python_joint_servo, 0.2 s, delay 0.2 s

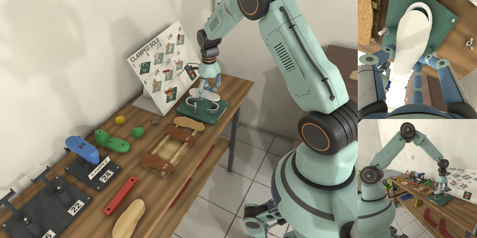R joints 48 34 97 9 44 60, 334 -392 97, 0 0 -100, -41 -91 0, 37, tips 0 -58 148, 9 7 146, -9 7 147. Torso joints 265. Base. Camera 221 534 801, 20 -70 -68, -98 -21 -7
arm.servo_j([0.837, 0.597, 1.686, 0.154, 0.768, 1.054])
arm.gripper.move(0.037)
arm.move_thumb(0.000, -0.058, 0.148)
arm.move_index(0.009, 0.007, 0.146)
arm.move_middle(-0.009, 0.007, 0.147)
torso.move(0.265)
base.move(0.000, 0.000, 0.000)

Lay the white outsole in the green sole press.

arm.servo_j([0.822, 0.706, 1.649, 0.167, 0.692, 1.053])
arm.gripper.move(0.023)
arm.move_thumb(0.000, -0.052, 0.148)
arm.move_index(0.009, 0.003, 0.146)
arm.move_middle(-0.009, 0.003, 0.146)
